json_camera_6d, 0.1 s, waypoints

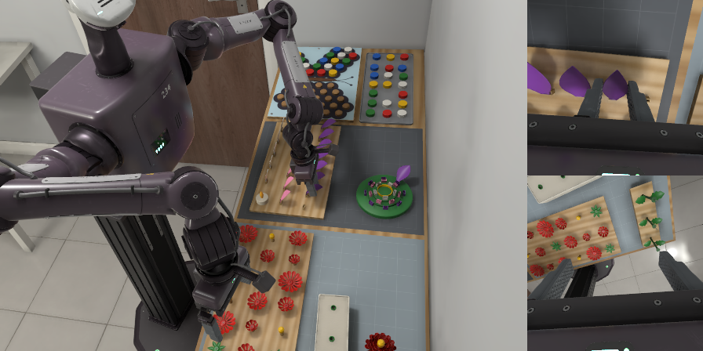R -58 233 907, 11 67 73, -40 70 -59, 110. L 149 36 1502, 28 68 68, -22 73 -64, 30. Base. Camera 1191, -11 -67 -73
{"right": {"position": [-0.058, 0.233, 0.907], "rotation": [0.909, 0.231, -0.347, -0.402, 0.703, -0.587], "gripper": 0.110}, "left": {"position": [0.149, 0.036, 1.502], "rotation": [0.935, -0.027, -0.354, -0.223, 0.733, -0.643], "gripper": 0.030}, "base": [0.000, 0.000, 0.000]}

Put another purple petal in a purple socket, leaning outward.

{"right": {"position": [-0.058, 0.233, 0.907], "rotation": [0.909, 0.230, -0.348, -0.402, 0.703, -0.587], "gripper": 0.110}, "left": {"position": [0.148, 0.029, 1.495], "rotation": [0.937, -0.029, -0.349, -0.219, 0.728, -0.649], "gripper": 0.027}, "base": [0.000, 0.000, 0.000]}
